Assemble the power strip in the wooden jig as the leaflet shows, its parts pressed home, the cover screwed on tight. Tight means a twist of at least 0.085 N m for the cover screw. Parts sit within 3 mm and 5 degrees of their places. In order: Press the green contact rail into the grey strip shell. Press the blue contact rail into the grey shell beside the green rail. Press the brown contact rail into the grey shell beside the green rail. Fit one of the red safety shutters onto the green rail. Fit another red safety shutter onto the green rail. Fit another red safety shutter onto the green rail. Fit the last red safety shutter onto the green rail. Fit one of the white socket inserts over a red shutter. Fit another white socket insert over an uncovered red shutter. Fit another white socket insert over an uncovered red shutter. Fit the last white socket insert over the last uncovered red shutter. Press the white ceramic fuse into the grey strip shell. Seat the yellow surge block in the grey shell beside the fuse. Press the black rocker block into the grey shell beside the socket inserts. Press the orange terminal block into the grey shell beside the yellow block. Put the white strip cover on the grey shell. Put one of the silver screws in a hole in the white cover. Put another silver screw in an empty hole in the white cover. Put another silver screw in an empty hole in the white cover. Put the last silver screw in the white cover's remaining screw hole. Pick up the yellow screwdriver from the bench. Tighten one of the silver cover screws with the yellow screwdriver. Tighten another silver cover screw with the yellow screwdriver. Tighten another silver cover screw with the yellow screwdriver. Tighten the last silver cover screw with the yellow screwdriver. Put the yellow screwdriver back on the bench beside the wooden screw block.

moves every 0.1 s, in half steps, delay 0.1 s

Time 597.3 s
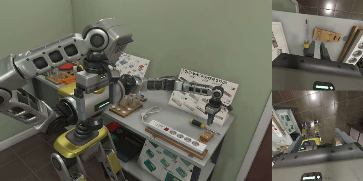C527 R477584382500600500439500421110e413560365 L624680503501600499428500431018e559629535

L502544498
L500550500502500500500e501508496
L498544500502500500500
L500530500
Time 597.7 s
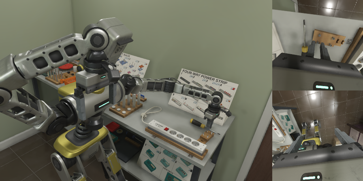C527 R477584382500600500439500421110e413559365 L624689503500600500429500430018e559631533

L500516500
hold
hold
L500498500500500500482
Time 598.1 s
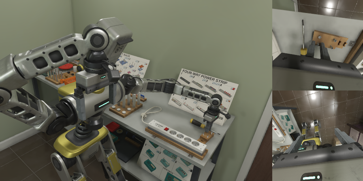C527 R477584382500600500439500421110e413559365 L624692503500600500429500430018e559632533

hold
hold
hold
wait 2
L500486500
